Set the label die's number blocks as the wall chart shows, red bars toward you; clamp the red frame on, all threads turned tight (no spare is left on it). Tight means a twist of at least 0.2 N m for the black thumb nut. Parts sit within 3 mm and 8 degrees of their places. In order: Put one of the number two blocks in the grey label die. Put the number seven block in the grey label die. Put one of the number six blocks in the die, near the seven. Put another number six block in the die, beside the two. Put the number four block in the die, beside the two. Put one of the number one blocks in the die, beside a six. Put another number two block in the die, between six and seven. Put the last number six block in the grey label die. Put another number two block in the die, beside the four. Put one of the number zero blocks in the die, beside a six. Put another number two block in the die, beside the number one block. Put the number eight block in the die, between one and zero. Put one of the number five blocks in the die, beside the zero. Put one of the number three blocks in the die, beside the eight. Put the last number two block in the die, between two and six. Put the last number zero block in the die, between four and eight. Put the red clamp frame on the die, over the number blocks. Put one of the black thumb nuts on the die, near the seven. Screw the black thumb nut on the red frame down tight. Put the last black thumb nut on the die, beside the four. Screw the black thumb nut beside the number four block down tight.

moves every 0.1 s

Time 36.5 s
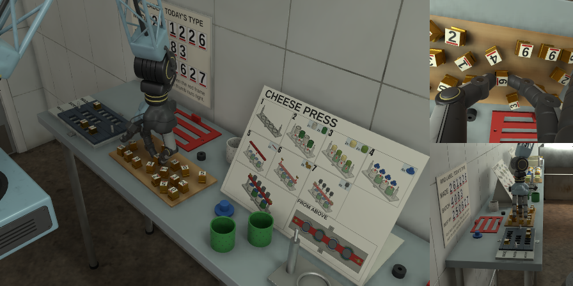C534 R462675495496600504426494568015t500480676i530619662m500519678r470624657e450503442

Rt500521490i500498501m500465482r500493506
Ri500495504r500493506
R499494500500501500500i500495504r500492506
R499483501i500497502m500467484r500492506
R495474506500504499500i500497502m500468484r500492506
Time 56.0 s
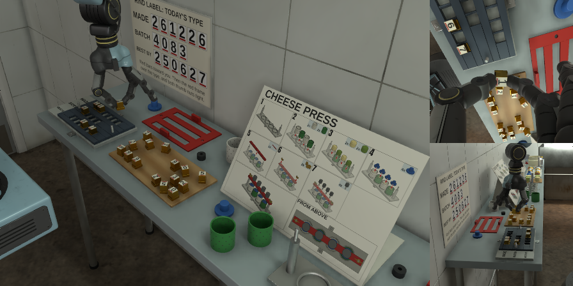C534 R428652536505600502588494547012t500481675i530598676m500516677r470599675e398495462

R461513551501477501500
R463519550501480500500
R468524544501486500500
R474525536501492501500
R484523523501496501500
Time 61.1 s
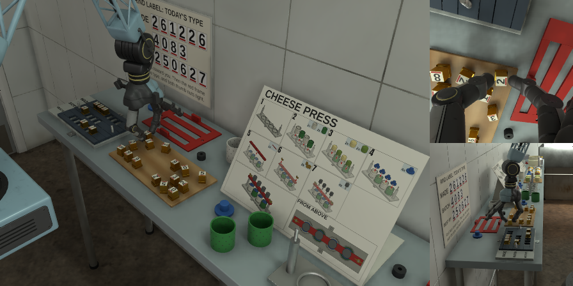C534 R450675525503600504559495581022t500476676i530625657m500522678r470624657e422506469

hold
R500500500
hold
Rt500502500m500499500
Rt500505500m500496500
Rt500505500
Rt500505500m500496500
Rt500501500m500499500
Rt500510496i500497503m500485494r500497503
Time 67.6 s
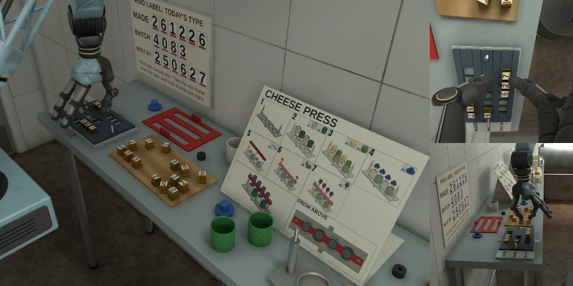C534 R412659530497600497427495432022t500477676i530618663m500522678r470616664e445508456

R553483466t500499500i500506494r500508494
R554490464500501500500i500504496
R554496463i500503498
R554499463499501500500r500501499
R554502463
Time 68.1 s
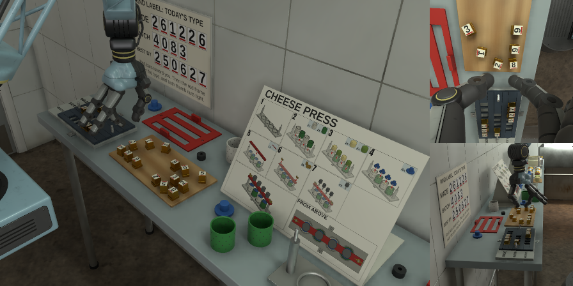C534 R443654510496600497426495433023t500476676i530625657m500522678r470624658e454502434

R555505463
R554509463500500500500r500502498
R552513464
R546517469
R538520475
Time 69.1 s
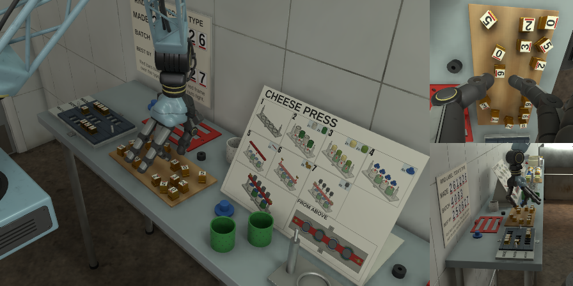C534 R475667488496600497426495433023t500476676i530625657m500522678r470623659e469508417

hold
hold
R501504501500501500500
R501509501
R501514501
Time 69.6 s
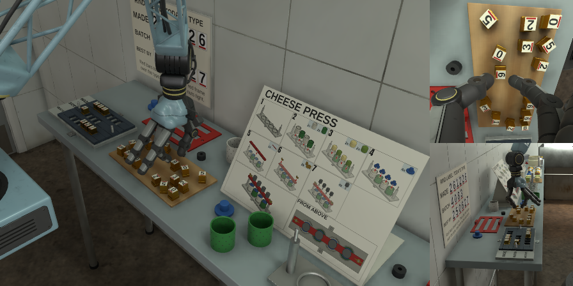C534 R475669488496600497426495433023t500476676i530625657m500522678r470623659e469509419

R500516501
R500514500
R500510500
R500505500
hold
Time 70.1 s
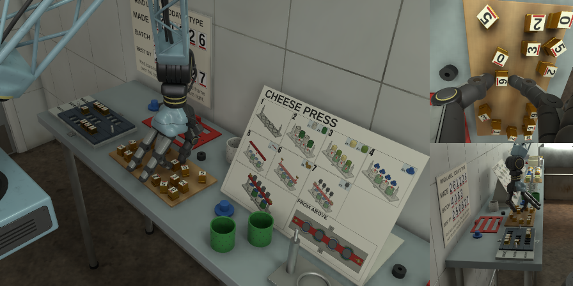C534 R475675488496600497426495433023t500476676i530625657m500522678r470623659e472512422

R500500500
hold
Rt500502500m500498500r500502498
Rt500505500m500495500
Rm500495500
Rt500505500m500495500r500502498
Rt500501500m500498500
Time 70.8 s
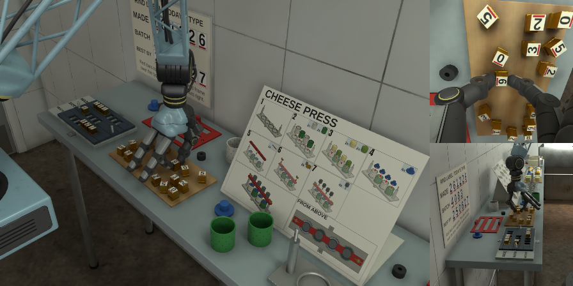C534 R475675488496600497426495433016t500479676i530625657m500519679r470622659e472512422

Rt500509496i500498502m500484493r500500499
Rt500518492i500494505m500471486r500497502
Rt500522490i500491508m500466482r500494505
R500498500i500492507m500468484r500494505
R500488500500501500500i500492506m500467483r500495504
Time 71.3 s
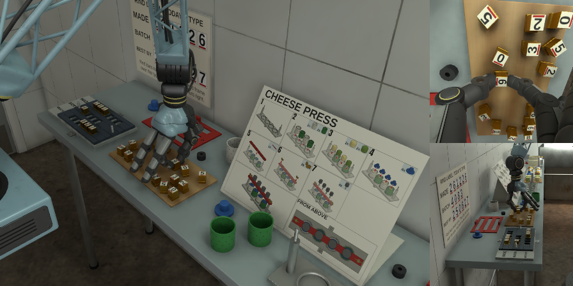C534 R475675488496600497426495433012t500481675i530617664m500517678r470614666e472512422

R499477501500505500500i500492506r500496503
R496475504500514500500i500494504r500496503
R493480508500524500500
R490486512500533500500
R487490515499538500500
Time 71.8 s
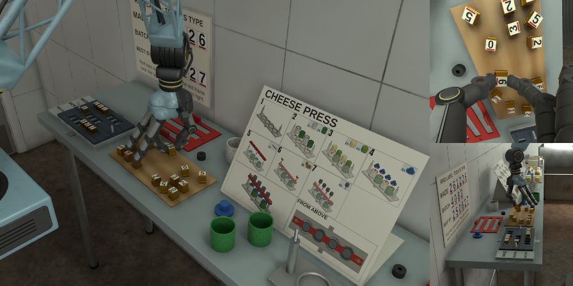C534 R472664492496600499406495467012t500481675i530604673m500517678r470609670e463505421

R483492518499539501500
R480491522500539500500i500504498m500468484r500499501
R474488528500539500500
R468485533500538500500
R465486537500536500500
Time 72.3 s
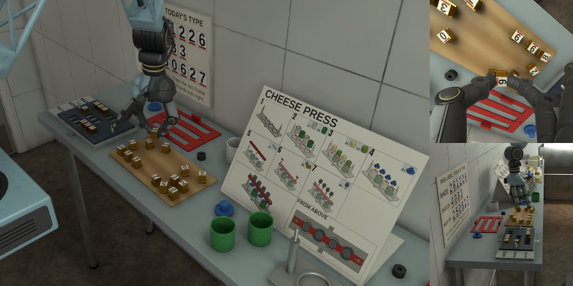C534 R459658507495600502407495536012t500481675i530607671m500517678r470606671e450499433

R465486537500534500500i500499501
R465489536500532500500
R467493534500532500500
R468497532500532500500i500501500
R470500530500534500500
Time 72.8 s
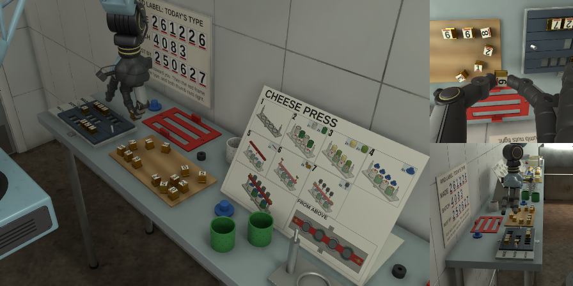C534 R441654525497600504444495583012t500481675i530607671m500517678r470606671e433496447

R473502528501535500500
R476505526501537500500
R479507523500538500500
R481509521500539500500
R483510519500539499500
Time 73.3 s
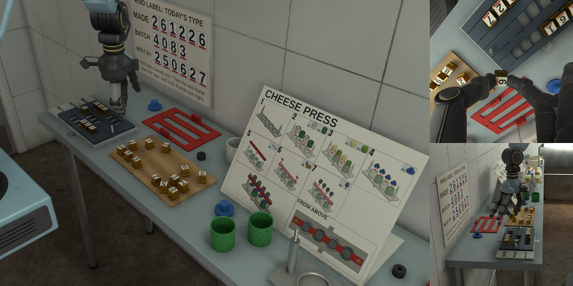C534 R430658538500600505510495599012t500481675i530607671m500517678r470606671e419499460

R485510518500539499500
R486511517500538499500
R489512515501535500500
R490511513501531500500
R494513508500522500500
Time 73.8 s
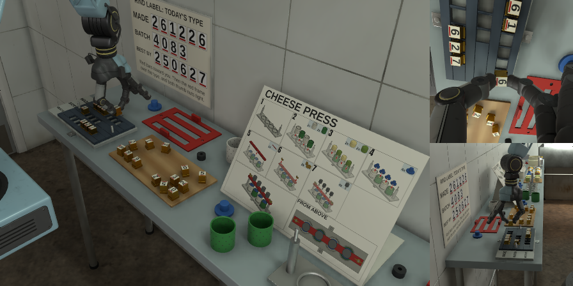C534 R424663545503600504563495577012t500481675i530607671m500517678r470606671e406503472

R496513506500513499500
R499509502
hold
R500499499501500500500
hold
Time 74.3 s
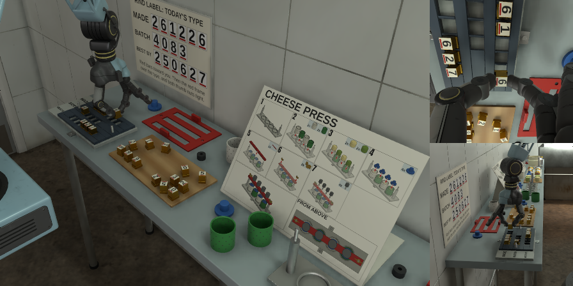C534 R423667547504600504572495569012t500481675i530607671m500517678r470606671e403506475

hold
R500504500
R500509501
R500512501
R500512500
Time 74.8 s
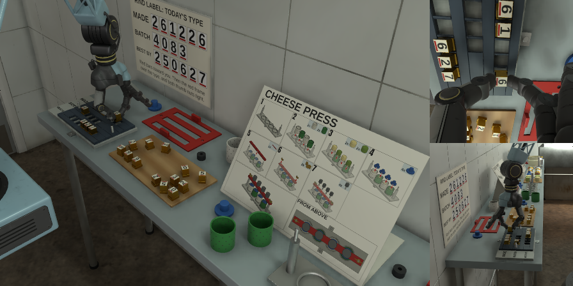C534 R423671547504600504572495569012t500481675i530607671m500517678r470606671e404508477

R500509499
R501506500
hold
R500501500
hold
hold
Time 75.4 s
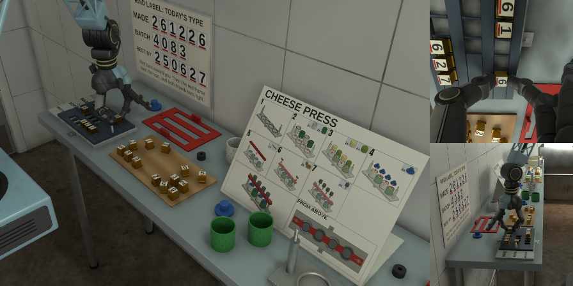C534 R423673547504600504572494569012t500481675i530607671m500517678r470606671e404509479

Rt500516494m500476489r500501499
Rt500505498m500491497
Rt500499500i500501500m500500501r500501500
Rm500501500
Rt500499500
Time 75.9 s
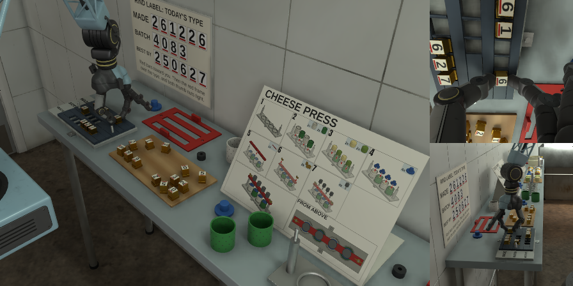C534 R423673547504600504572494569017t500479675i530606671m500519679r470605672e404509479

Ri500501500m500500499
Rt500498500m500501499r500499501
Rt500498499m500502499
Rt500498499r500499501
Rt500499500i500501500m500501500r500502499
R500498500i500509494r500509494
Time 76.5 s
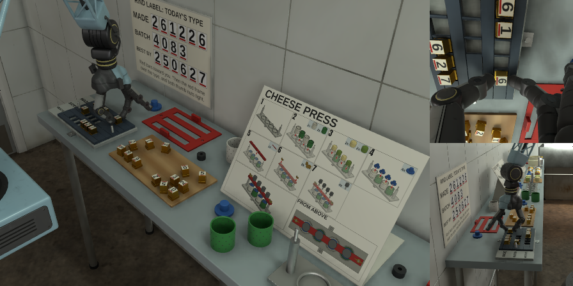C534 R423673547504600504572494569021t500477675i530608670m500521677r470606672e404509479

R501489499500499500500t500499501i500510493m500501501r500507495
R501479498500496500500i500507495r500513490
R504474495500487500500i500505496r500509493
R507477491499478500500i500506495
R512482484500471500500
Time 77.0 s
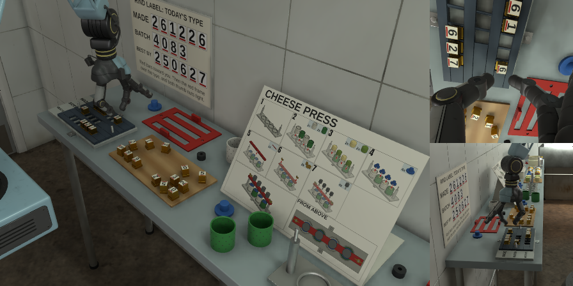C534 R424664545504600504559494581023t500476676i530616664m500522678r470615665e406504472

R514486477500466501500r500505496
R518490467500465501500i500505496r500505496
R521494461499466500500i500505496r500505496
R522499457499467500500i500504496r500505495
R521501456500468501500r500505496
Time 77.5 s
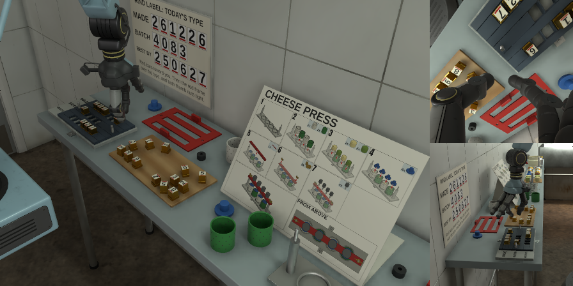C534 R434659528501600505501495600023t500476676i530623659m500522678r470621661e420497457

R520506459500471501500i500503497
R517510466499473500500r500503497
R511515478499479500500r500504496
R506517489499487500500r500504496
R502513496500494500500i500504496r500503497
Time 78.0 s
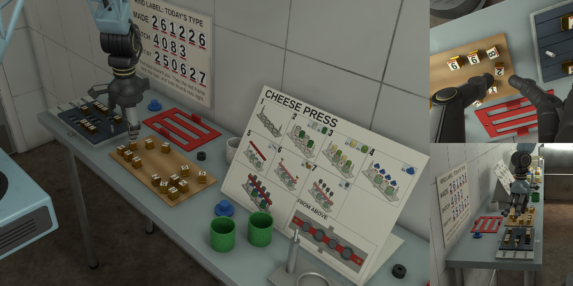C534 R441665513498600505459495591023t500476676i530622659m500522678r470621661e432497450

R500506499
hold
Rr500503497
Ri500503498r500503497
R500503501
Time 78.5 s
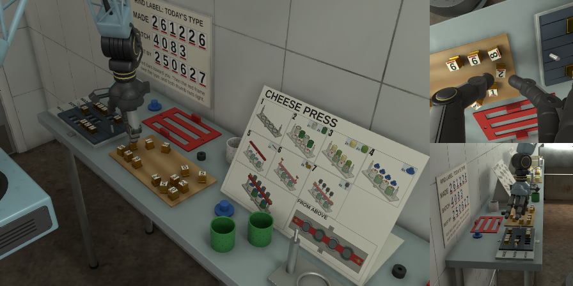C534 R441667513498600505458495591023t500476676i530622659m500522678r470618662e433498451

R501507500r500506494
R501512500
R500515500
R500515500
R500512500
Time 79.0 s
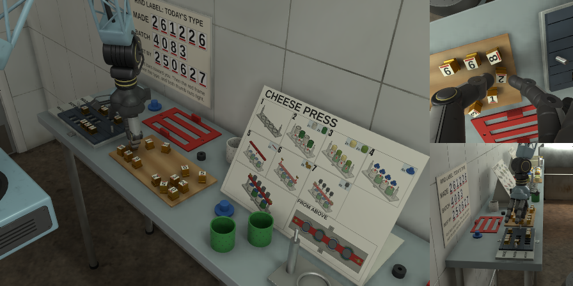C534 R441673513498600505458495591023t500476676i530624657m500522678r470619662e434501455

R500507500
hold
hold
Rm500499500
Rt500504500m500496500
Rt500505500m500494500
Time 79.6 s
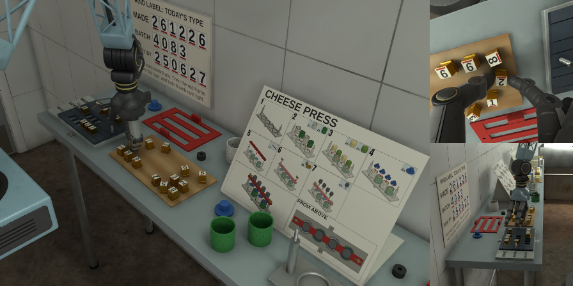C534 R441675513498600505458495591021t500476676i530625657m500521678r470619662e435502457

Rm500494500
Rt500505500m500499500
Rt500506498i500499501m500490496r500505496
Rt500515494i500493506m500476489r500502499
R499493500t500520490m500466482r500497502
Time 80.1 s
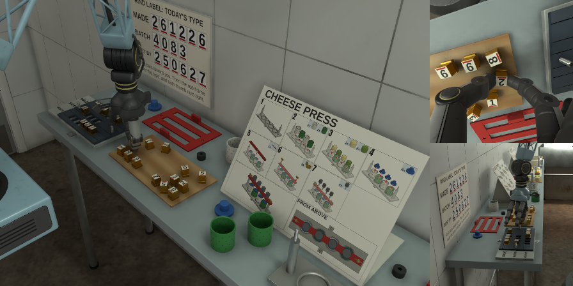C534 R441675513498600505458495591013t500481676i530621660m500517678r470621661e435502457

R498481501t500519491i500492506m500469484r500492506
R492472506i500492506m500470485r500492506
R482470513t500518492i500492506r500492506
R470473522499498500500i500492505m500469485r500492505
R459475530499497500500t500519492i500492505r500492505
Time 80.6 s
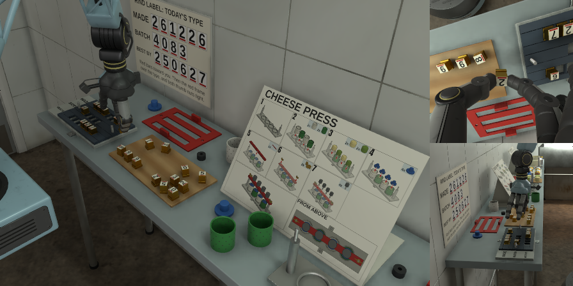C534 R432661519498600505457495590012t500481675i530609669m500517678r470608670e428496451

R452479535500496501500i500492505r500493504
R449483538500493501500i500492505r500493504
R449491538500489500500i500492505r500494503
R448498540500486500500
R448504540500486500500t500518492i500496502r500496502
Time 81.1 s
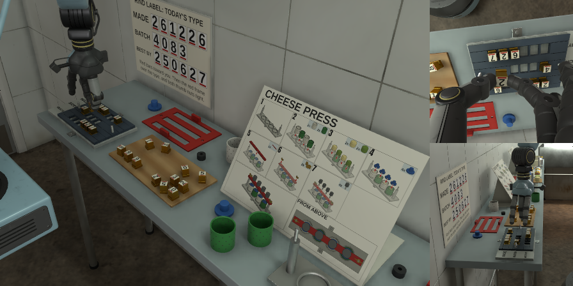C534 R405655540497600504442496581012t500481675i530599675m500517678r470599674e417498460

R448508538500488501500r500496502
R452513534501492501500
R459519528501495500500
R473522519501497500500i500498500r500498501
R486521510
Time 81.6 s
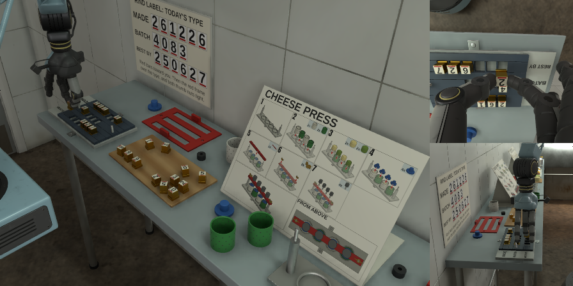C534 R385664554497600503433496574012t500481675i530596676m500517678r470596676e410508477

R496514504
R499506501
hold
hold
hold
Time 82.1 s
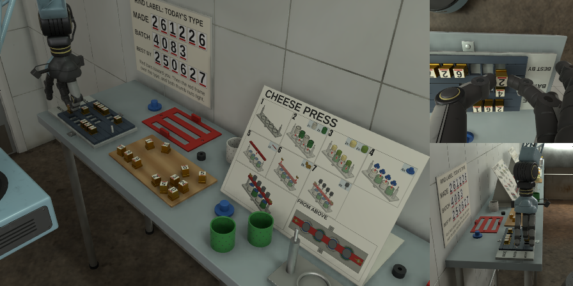C534 R384667555497600504433495574012t500481675i530595676m500517678r470595676e409511479

R500500499
R500504499500499500500
R500509499500498500500
R500511500
R500511500
R500509499
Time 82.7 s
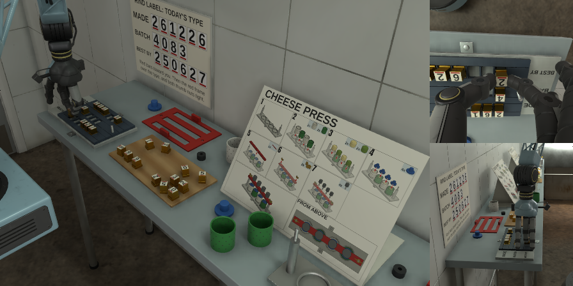C534 R384671555497600504431495573012t500481675i530595676m500517678r470595676e409513482

R500506499
R500503500
hold
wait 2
Rt500514495m500476490
Rt500505498m500492497
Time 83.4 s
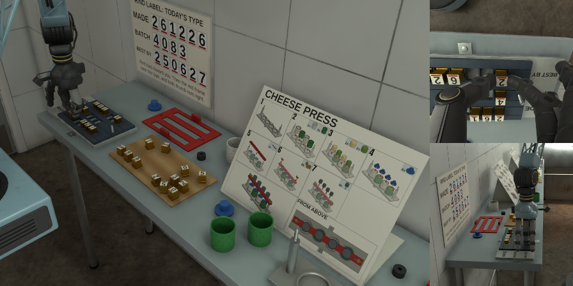C534 R384673555497600504431495573013t500481675i530595676m500517678r470595676e409514483

Rt500499500m500500501
Rm500501500
Rt500499500
Rm500500499
Rt500497500m500502499
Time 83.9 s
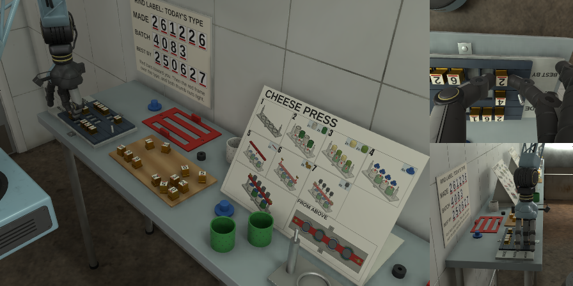C534 R384673555497600504431495573018t500479676i530595676m500520679r470595676e409514483

hold
hold
Ri500511495r500511494
R500498499i500520489m500501500r500517491
R502489499i500520488r500522486
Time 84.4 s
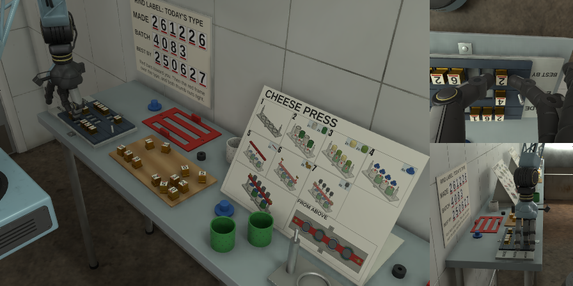C534 R384673555497600504431495573022t500477676i530608669m500522678r470608670e409514482

R505479497500501500500i500516489r500518487
R514472491500505500500t500499500i500512491r500511491
R524473483500509500500i500508493r500510491
R536475475500512500500i500505496r500507494
R545477470499513500500
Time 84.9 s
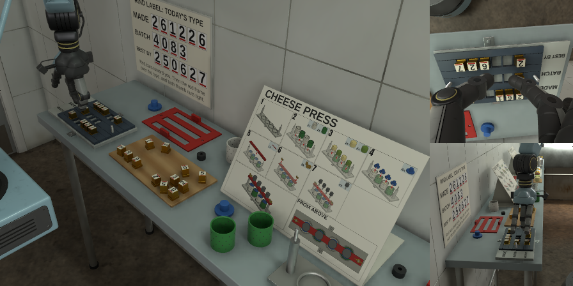C534 R396659547497600505442494581023t500476676i530624657m500522678r470620661e412504471

R549482466499511500500r500503497
R551487465499508500500r500505496
R551492464500506500500
R552495464
R551498462499502500500
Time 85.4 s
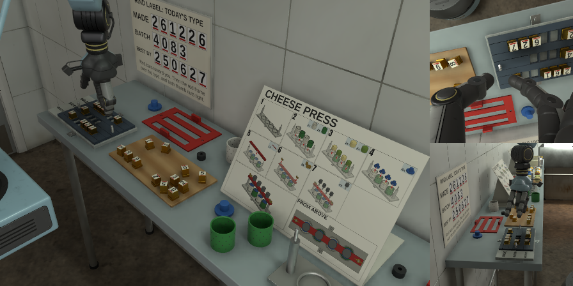C534 R423654528498600506452494587023t500476676i530625657m500522678r470623658e421495453

R551499462499502500500
R550500462499502500500
R551499462499502500500
R550500461499502500500
R550501461500503500500
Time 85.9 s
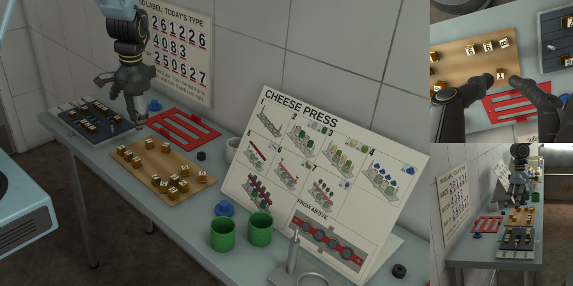C534 R449654508497600505455494589023t500476676i530625657m500522678r470623658e431492439

R549503461500504500500
R550505462499504499500
R549509462499505499500
R547513463500506500500
R541518468500507500500
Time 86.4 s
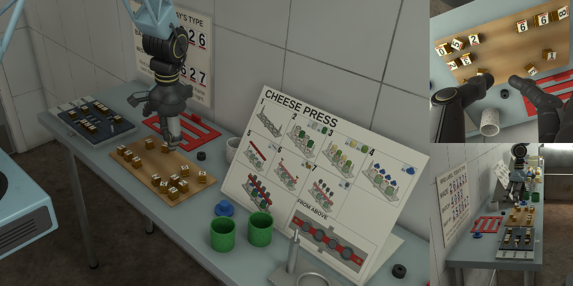C534 R472657489497600505462494592023t500476676i530625657m500522678r470623658e442493428

R534521475499507499500
R521521484499506499500
R511517492
R504510497
hold
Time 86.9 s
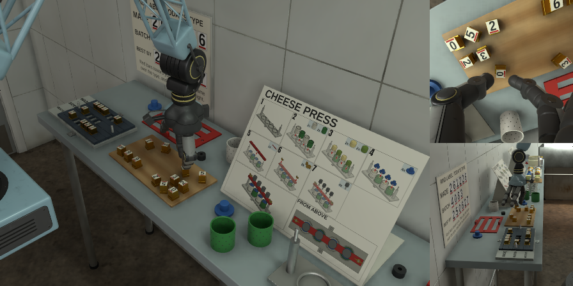C534 R482667481498600505469495595023t500476676i530625657m500522678r470623658e451498429

hold
hold
R501504500500501500500
R501509500
R501514500
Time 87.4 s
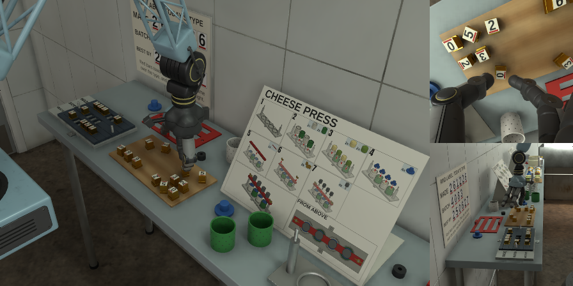C534 R482668481498600505470495595023t500476676i530625657m500522678r470623658e452499430

R500516500
R500514500
R500510500
R500505500
hold
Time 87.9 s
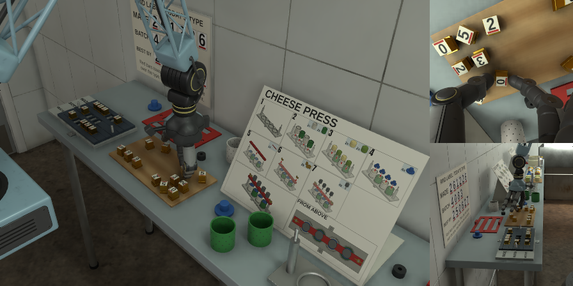C534 R482675482498600505470495595023t500476676i530625657m500522678r470623658e455503433

R500500500
hold
Rt500501500m500499500r500501499
Rt500505500m500495500
hold
Rm500495500
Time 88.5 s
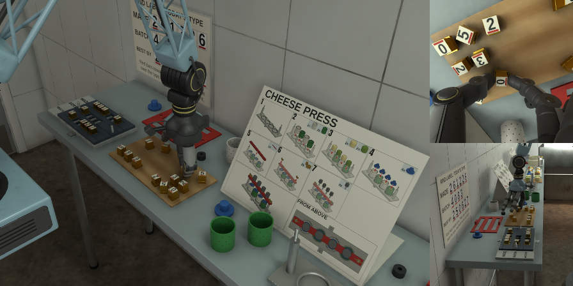C534 R482675482498600505470495595019t500478676i530625657m500520678r470623659e455502434

Rm500500499
Rt500509496i500498501m500485494r500500499
Rt500518492i500495504m500471486r500497503
Rt500525488i500492506m500461479r500493505
R500498500t500525488i500492506r500493506
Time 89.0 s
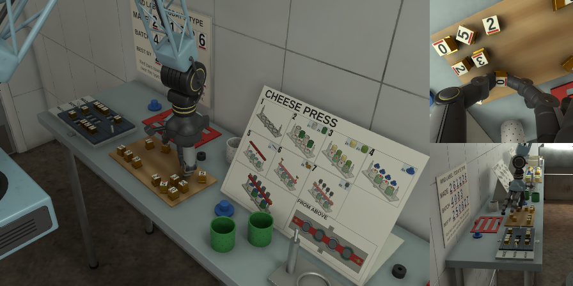C534 R482675482498600505470495595012t500481675i530620661m500517677r470618663e455503434

R499488501i500492506r500492506
R496476502500498500500i500492505r500492505
R488469508500494500500i500492505r500492505
R478469517500490500500i500492505r500494504
R467471527500484500500i500492505r500492504
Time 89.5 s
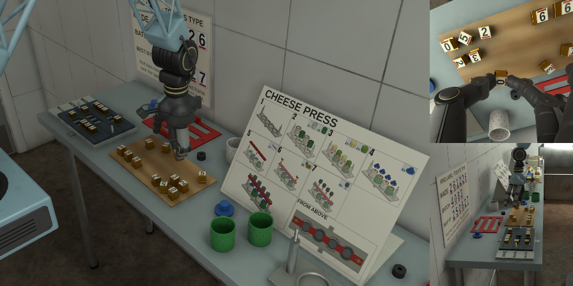C534 R478663485498600505463495593012t500481675i530608669m500516677r470607671e447496429

R458473533500478500500i500492505
R453477536500473500500i500492504r500496502
R451482537500471501500i500492504r500495502
R449488537500468501500i500494503r500495502
R448492538500465501500
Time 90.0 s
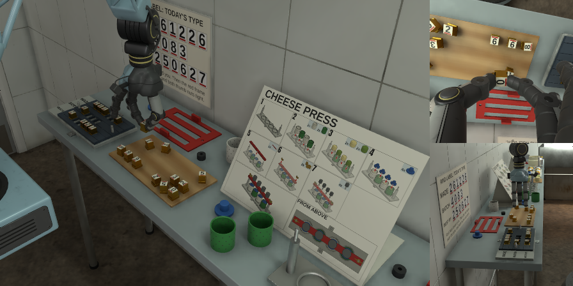C534 R451652506496600503420495559012t500481675i530596676m500516677r470596675e438492432

R447496538500463501500
R446498537500462501500
R446499535500462501500
R445501534500462501500
R446504535501462501500
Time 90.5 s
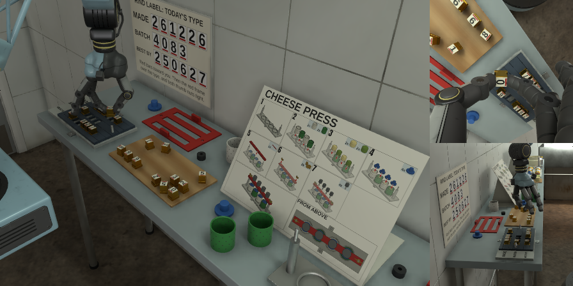C534 R422652524495600499400495494012t500481675i530595676m500516677r470596676e438497445

R446507535501462501500
R447512534501464500500
R449518534501467500500
R456523531501472501500
R466525526501478501500
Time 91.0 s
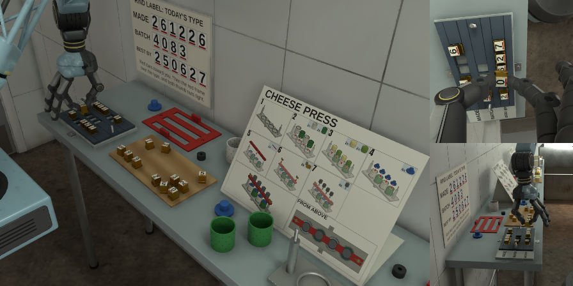C534 R399659541496600497419495442012t500481675i530595676m500516677r470596676e438511466

R480523517501487500500
R489519509501493500500
R496510503
R500503500
hold
